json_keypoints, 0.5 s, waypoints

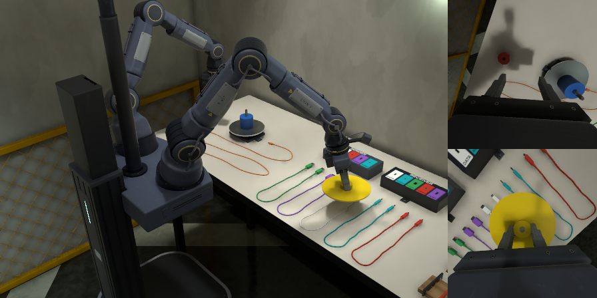R 414 -550 908, 16 -19 -97, -67 -74 4, 35. L 504 209 924, 0 0 -100, 44 -90 0, 70. Base. Camera -629 -1297 1777, 52 69 -51, 77 -63 -5
{"right": {"points": [395.0, -527.2, 1024.7, 432.0, -529.5, 907.3, 395.3, -569.9, 909.3]}, "left": {"points": [503.8, 208.5, 1043.8, 523.1, 168.2, 923.8, 484.2, 248.8, 923.9]}, "base": [0.0, 0.0, 0.000]}

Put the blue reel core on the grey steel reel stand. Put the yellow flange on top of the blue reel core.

{"right": {"points": [417.1, -413.4, 1036.0, 449.0, -407.6, 918.3, 424.3, -445.5, 918.4]}, "left": {"points": [493.4, 271.8, 995.8, 517.8, 234.1, 875.9, 468.2, 308.7, 875.8]}, "base": [-0.1, -0.1, 0.000]}
